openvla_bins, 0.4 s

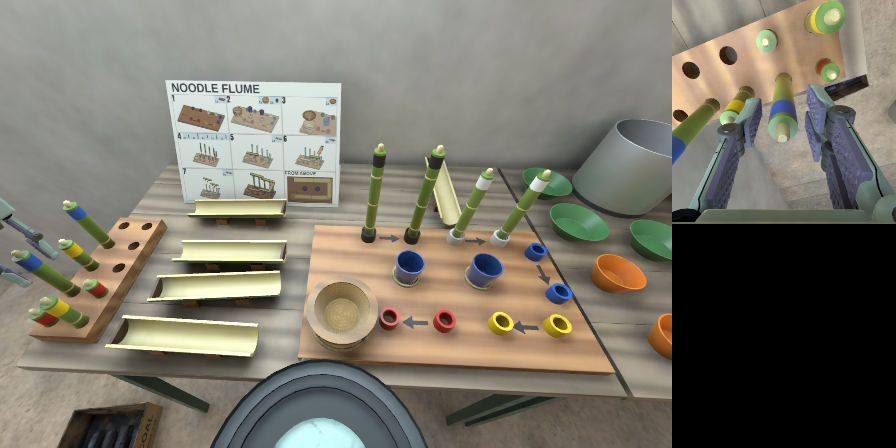R -514 65 456, 0 66 75, -38 69 -62, 41. Base. Head -8 48. Camera 518, 0 -67 -74

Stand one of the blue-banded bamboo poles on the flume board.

128 128 128 128 128 128 1 128 128 128 128 128
